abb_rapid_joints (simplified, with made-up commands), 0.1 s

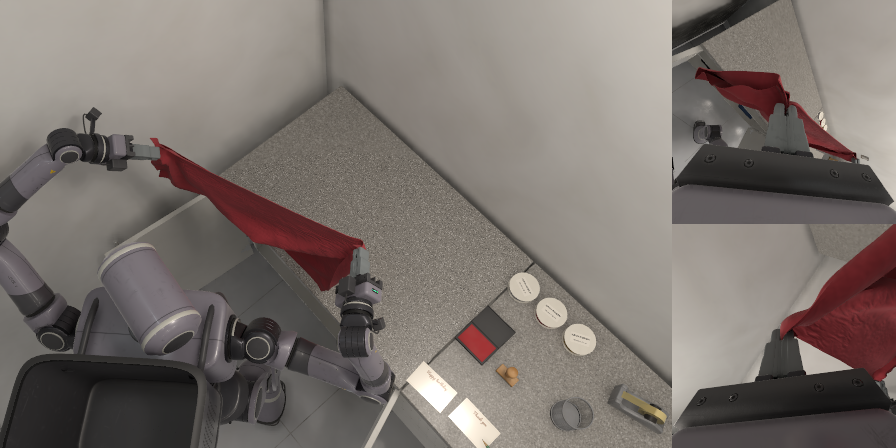R joints 125 110 -39 118 106 -93 -30, 214 -483 1339, 98 -2 -22, -15 71 -69, 3. L joints 144 27 -102 78 -40 66 60, 447 32 1343, 35 -64 -69, -5 -75 66, 3. Torso joints 363. Camera -214 -472 2509, 39 4 -92, 6 -100 -1
T_ROB_R: MoveAbsJ [124.8,109.6,-38.6,118.0,105.6,-93.2,-30.2], v10, fine, tool0;
T_ROB_R: g_MoveTo 2.7;
T_ROB_L: MoveAbsJ [144.4,27.3,-102.3,78.4,-39.8,65.9,60.1], v10, fine, tool0;
T_ROB_L: g_MoveTo 3.3;
Set_torso [362.8];

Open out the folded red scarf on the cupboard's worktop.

T_ROB_R: MoveAbsJ [130.4,112.7,-35.1,122.4,113.4,-94.5,-23.7], v300, fine, tool0;
T_ROB_R: g_MoveTo 0.0;
T_ROB_L: MoveAbsJ [146.3,32.4,-102.5,82.2,-40.3,68.1,56.5], v300, fine, tool0;
T_ROB_L: g_MoveTo 2.6;
Set_torso [361.6];
